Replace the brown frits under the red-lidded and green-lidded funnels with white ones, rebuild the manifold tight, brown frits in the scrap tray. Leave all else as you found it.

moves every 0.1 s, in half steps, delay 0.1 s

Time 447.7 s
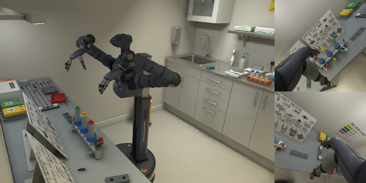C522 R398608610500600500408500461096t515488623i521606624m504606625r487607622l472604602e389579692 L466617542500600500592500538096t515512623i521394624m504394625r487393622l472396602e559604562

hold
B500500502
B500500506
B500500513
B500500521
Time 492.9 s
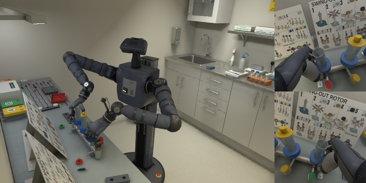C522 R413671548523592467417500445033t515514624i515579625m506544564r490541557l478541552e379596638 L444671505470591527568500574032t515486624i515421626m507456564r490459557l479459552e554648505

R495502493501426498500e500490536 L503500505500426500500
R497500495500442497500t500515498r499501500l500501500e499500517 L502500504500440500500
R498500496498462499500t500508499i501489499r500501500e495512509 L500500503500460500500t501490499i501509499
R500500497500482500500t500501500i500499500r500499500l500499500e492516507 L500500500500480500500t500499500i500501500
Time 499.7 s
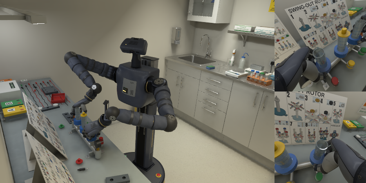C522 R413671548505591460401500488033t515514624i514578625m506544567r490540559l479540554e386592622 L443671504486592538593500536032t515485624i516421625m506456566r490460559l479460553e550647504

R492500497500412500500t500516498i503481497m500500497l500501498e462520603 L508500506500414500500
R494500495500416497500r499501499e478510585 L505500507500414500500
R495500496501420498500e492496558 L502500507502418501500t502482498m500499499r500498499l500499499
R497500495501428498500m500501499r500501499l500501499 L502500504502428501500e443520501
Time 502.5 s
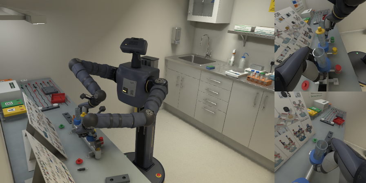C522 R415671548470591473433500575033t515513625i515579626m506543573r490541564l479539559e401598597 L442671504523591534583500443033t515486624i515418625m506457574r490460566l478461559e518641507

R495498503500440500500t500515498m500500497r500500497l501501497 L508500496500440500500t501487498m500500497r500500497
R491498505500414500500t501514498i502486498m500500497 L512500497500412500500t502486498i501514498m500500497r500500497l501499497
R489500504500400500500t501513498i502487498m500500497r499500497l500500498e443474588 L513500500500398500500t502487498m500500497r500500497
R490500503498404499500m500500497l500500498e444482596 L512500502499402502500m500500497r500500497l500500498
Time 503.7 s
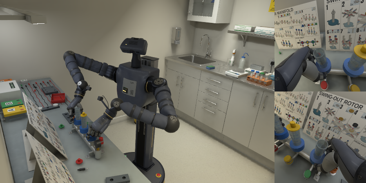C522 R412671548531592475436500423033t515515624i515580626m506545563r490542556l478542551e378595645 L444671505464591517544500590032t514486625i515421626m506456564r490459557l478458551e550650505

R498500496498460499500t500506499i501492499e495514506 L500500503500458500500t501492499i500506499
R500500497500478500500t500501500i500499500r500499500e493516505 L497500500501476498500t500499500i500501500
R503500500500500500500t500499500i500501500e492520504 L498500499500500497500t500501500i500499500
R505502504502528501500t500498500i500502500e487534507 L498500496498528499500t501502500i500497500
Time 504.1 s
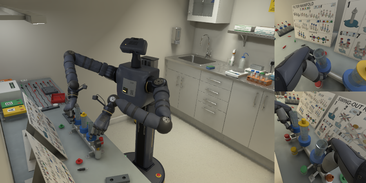C522 R412671548538591485464500407034t515514624i514581625m506545563r490542556l478542551e377596648 L444671505459591505512500599034t513487624i515421625m506456563r490458556l478458551e541651505

R503502505502548501500t500497500i500503500e485540503 L498502493501548498500t501503500i500496500
R503500505500568500500t500493500i500505500m500500502r500500502l500499501e489548478 L499504492501568498500t501505500i501494500m500500502r500501502l500501501
R506498505500586500500i501505500m500499506 L497502490501586498500i500495500m500501506r500502503e552472498
R508498503498592499500t501497500i501502500m500500506r500499506l501498505 L495500491500590500500m500502507r500501506l500501504
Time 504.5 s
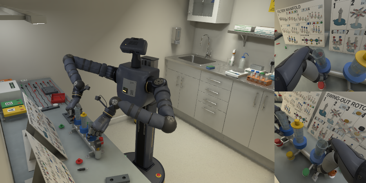C522 R413671548531592475436501423040t514510624i514585626m506545563r490541557l478541551e375605647 L444671505464592518544500590040t514491625i515416626m506456564r490459557l478459551e550649505

R509498502499588502500t501499500m500500506r500499504l501499504 L495496491500586503500m500501507
R509500502502584501500i500499500m500500505l501498504 L493498492502584501500m500499505r500500503l501501506
R510502500502586501500i500499500m500499504r500500502l501499503e553476381 L489498494502588501500t500499500m500499503r500500502l501501504
R510502500502592501500e563480382 L490498497500592500500t500499500r500500502l501501503
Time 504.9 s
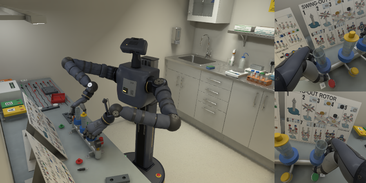C522 R413671548509591460402500478044t515507624i515587626m506544571r490541562l479539556e379604627 L444671504483592536589499545043t515494624i515413625m506457572r490460563l478460556e552646504

R511502499503594500500m500500501r500500502l500500502e573476392 L490500500500594500500m500500501r500500502l500500502
R512502497503594500500m500500501r500500502e583464405 L489498501502594501500r500500502
R510498497502588501500t500505500i500495500r500500503l500501501e572482422 L489498504500590503500t500495500i500505500l500500501
R507498498500570500500t500501500i500499500r500500502e551492449 L492498504499570502500t500499500i500501500
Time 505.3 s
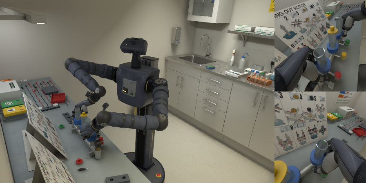C522 R414671548482591463411500545044t515507624i515587626m506544574r490540564l479538559e394598605 L442671504510591540598499478043t515493624i515413625m506457574r490460565l479461559e532645504

R504502498501546498500t500505500i500495500m500500499r500500499e538488469 L495500503498546499500t500495500i500505500m500500499r500500499l500500499
R501500498500522500500i500496500m499500500r500499500 L499500502498522499500i500504500m500500501r499500500l501500500
Ri500495500m500500501r500500501 Li500505500r500500501
Rt500499500i500499500m500500501r500500501 Lt500497500i500501500
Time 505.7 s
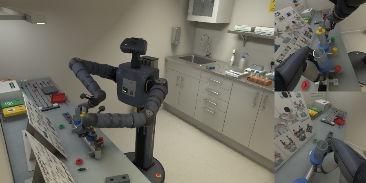C522 R415671548470591473433500574036t515511624i515581626m506543574r490540565l479539559e402597597 L441671504523591534583500444036t515488625i515418626m506457574r490460565l479461559e517642507

Rt500504500i500496500m500500499r500500499 Lt500497500i501500500
Rt500508499i500491499m500500497r500500497l500500498 Lt500501500i500501500m500500499
R500498500500490500500t501511499i501489499m500500497 L503500500500490500500t501497500i501506500r500500499l500500499
R498498503500466500500m500500497r500500497l501500497 L504500498500466500500t501492499i501510499m500500497r500500497l500500497
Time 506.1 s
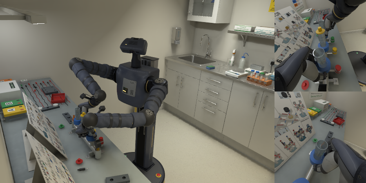C522 R415671548470591473433500574034t515513624i515579625m506543572r490540564l479539558e402597597 L442671504523591534583500445034t515487625i515418626m506456574r490460566l479461560e517641507

R493498505500438500500t501512499i502487498m500500497r500500497 L508500496500438500500t501489499i501512499m500500497
R491498505500412500500m500500497r500500497l501501498 L512500497499410502500m500500497r500500497l500500497
R489498504500398500500m500500497r500500497l500500498e445474589 L514500498499398502500t501489499i501513499m500500497r500500497
R490500503500402500500t501513499m500500497r500500497l500500498e443482598 L512500502500400500500m500500497l501499498
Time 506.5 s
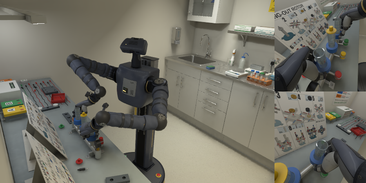C522 R414671548488591461405500531034t515513624i515578625m506544569r490540561l479540555e396593606 L443671504504592540600499493032t515485624i516420626m506456571r491460563l479461556e534646504

R492498501500410500500e445496602 L510500503502408501500m500500497r500500497l501499498
R491498498500414500500i501488499m500500497r500501498l500501498 L509500505500414503500i500512498m500500497l500499498e559500506
R491500498500416500500 L508500506500416500500m500500497r499500497l500500498e529506505
R492500497500416500500 L505502507500416500500
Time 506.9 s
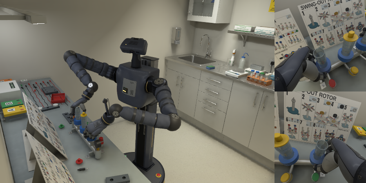C522 R413671548515592462406500465033t515513625i515579625m506544565r490540558l479540553e384592627 L444671504478592533583500556032t515485625i515421625m506456567r491460559l479460554e553646504

R492500497498418499500m500501498r499501499l500501499e477514584 L503500505500416500500m500500497r500499498l500499498
R494502495501420498500 L504500508500418500500
R495502493501428498500 L503500505499426502500
R497500495498444499500t500510499r500501499e499496517 L502500504499440502500t500488498m500499499r499499499l500499499
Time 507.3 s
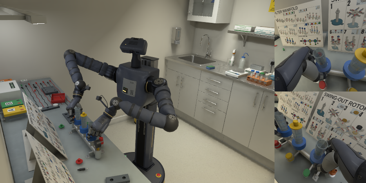C522 R412671548533592478443501418033t516515625i515580626m506545563r490541557l478542552e379594645 L444671505462591514536500593032t515486625i515421625m506456564r490459557l479459552e550648504

R498498496498462499500t500505499i501492499e494514508 L500500503500460500500t500493500i501506500r500499500
R498500496500482500500t500501500i500499500r500499500 L499500502501480498500t500499500i500500501m500500501r500500501l500501500
R498500499501494498500t500499500i500501500r500499501e495510503 Lt500501500i500498500m500501501r500501501l500501501
Rt500498500i500503500 Lt501502500i500497500
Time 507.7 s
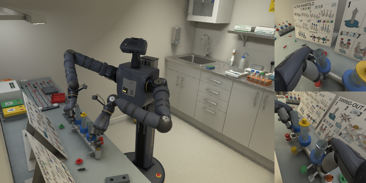C522 R412671548538592485465500406035t515513624i515581626m506545563r490541557l478542551e378594647 L444671506459591505512500599034t514487625i515420626m506456564r490459557l478459551e542649505

Rt500497500i500504500 Lt501503500i500496499
Rt500494500i500505500m500499502r500500502l500499501 Lt501505500i500495500m500500502r500500501l501500501
Ri500503500m500500506r500499504l501498503 Lt500504500i500496500m500500506r500500504l501501504
Rt500497500m500498507l501498506 Lm500500506r500501504l500501503
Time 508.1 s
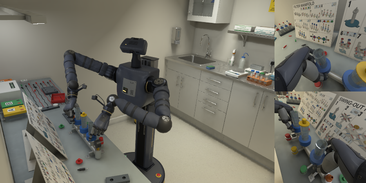C522 R412671548538591486465500406042t515509625i515586626m506544564r490541558l478541552e378595647 L444671505459591505512500599041t515492625i515415625m506456565r490460558l478459552e541649505

R503494500498500499500t500503500i500499500m500500509r500500507l501499507 L500494500500500503500t500496500i501504500m500500507r500500507l500501506
R503482500496500492500t500508500i500494500m500500504r500500504l500500503e491520518 L500482500501500508500t500491500i501509500m500500503r500499503l500501503
R500470500494500488500t500504500i500494500m500501503r500500504l500500502e486532527 L500470500501500511500t500496500i500505500m500500503r500499503l501501503
R499466502494500485500t500503500e486534530 L500464500502500514500t500497500i500504500
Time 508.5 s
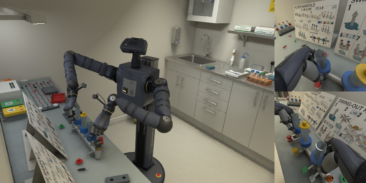C522 R413668547542590484465500406036t515512625i515583626m506543573r490540565l479539559e377597649 L444668505456590505512500599035t515488625i515420625m506457572r490460565l478461558e542649505

R500466500496500486500t500503500i500495500e490528525 L500464500500500516500i500504500
R501468498496500486500e495518519 L500470500502500514500t500494499i500508499m500500498r500500498l500499498
R501476498496500492500t500510500i500489500 L500478500503498510500t501491499i501509499m500500497r500500497l501500497
R500490500498498496500t500511500i500488500 Lm500500497l501500497
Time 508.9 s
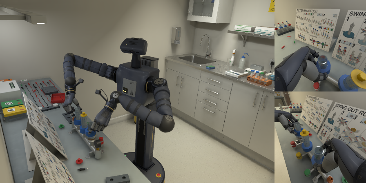C522 R413661547550584481465500406030t515515625i515577626m506544574r490540566l479539559e375602654 L444661505447585506512500599034t515488624i515422625m506457572r490459564l479461558e545648504

Rt500511500i500494500 Lt501489499i501511499m500500497r500500497l501500498
Rt500504500i500495500 Lm500500497r500500497l500500498
R503500500500502500500t500500499i500496499 Lt500489499m500500497l500500498
R503500500t500503499i500491498m500500499r500501498l500500499 L500500500m500500497r500500497l500500498
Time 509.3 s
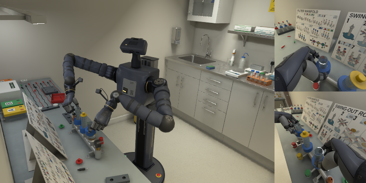C522 R413660547551584481465500406017t515525625i515569626m506544574r490540566l479539559e375603655 L443661505446584506511500599032t515487624i515422625m506457568r490460561l479461555e545648504

Rt501509498i501488497m500500497r500500497l500500497
Rt501511498i501490498r500500497l501500497 Lt501491499i501508499m500500497r500499497l500499498
Rt501512498i502490498m500500497r500500497 Lt500493499i500507499
Rm500500497r500500497l501501498 Lm500499498r499499498
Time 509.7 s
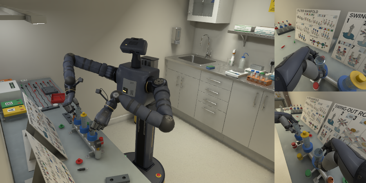C522 R413660547551584481465500406016t515524624i515566625m506544571r490540563l479539557e375602655 L443661505446584506511500599015t516476623i516434624m506457565r491459558l479460552e545648504

Rm500500497r500500497l500500498 Lt500497500i500503500
Rt501510498m500500497r500500497l500500498 L503500500t500499500i501500500m500500501r500500501
Rt501509498i501490497m500500497r500500497l500500498 L507500498t501501500i501499500
Rt500508498m500500497l500501498 L508500499t500503500i500497500
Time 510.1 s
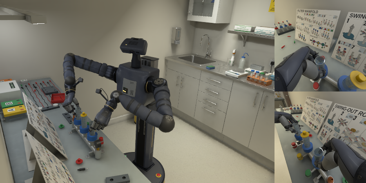C522 R413660547551584481465500406015t515525625i516566626m506544567r490540560l479540554e375602655 L444660505446584506511500599016t515476624i516433625m506456564r490459557l479460552e545648504

Ri500491498m500500497r500501498l500501498 L508500499t500504500i500496500
Rt501510498i501491498m500501498 Lt500505500i500494500l500500501
Rt501511498i501490498m500501498l500501499 Lt500504500i500493500m500501504r500500503
Rr499501499 Lt499504501i499494501m500500506r500500504l500501505
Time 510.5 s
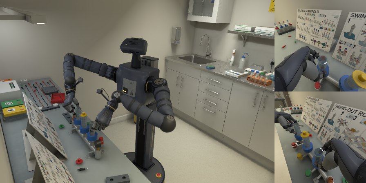C522 R413660547551584481465500406016t515525624i515566626m506545564r490541557l479541552e375602655 L445661505446584506511500599023t516481624i516428625m506456565r490459558l479460552e546648504

Rl500501499 Lm500500506r500501503l500501504
Rt500509498r500501499 Lt499494500i499504500m500499506r500501506l500501506
Rt500508498i501491497r500502499 Lt500493500i500511500m500500504
Rt500507499i501492498 Li500507500
